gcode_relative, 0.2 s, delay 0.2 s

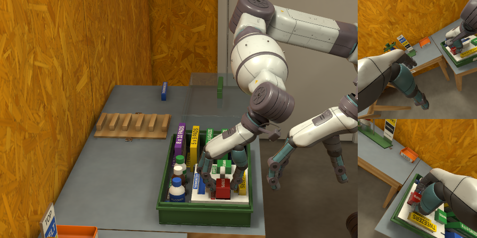R 692 258 112, 0 -1 -100, 100 -10 1, 31, tips 22 33 153, 30 84 154, 6 84 154. L 543 500 273, 0 0 -100, -100 0 0, 119, tips 21 14 152, 30 -130 154, 6 -130 154. Base. Camera 848 1505 913, -3 -90 -44, -100 5 -2

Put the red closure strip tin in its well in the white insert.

T1 G91 G1 X0.0 Y0.4 Z-1.9 A0.0 B0.0 C0.0 S16.3
